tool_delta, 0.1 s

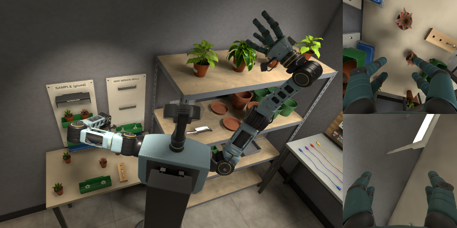R 321 264 776, -69 -33 65, -23 -75 -62, 112, tips 19 -66 131, 19 66 131, -19 66 131, -19 -66 131. L -338 1239 1064, -9 99 -5, 66 2 -75, 53, tips 19 35 131, 19 -35 131, -19 -35 131, -19 35 131. Base. Camera 1421, 7 66 75, 99 -11 0

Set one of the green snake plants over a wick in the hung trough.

R500500500i500500500m500500500 L431516520497496486501t500500500i500500500m500500500r500500500 B500500500
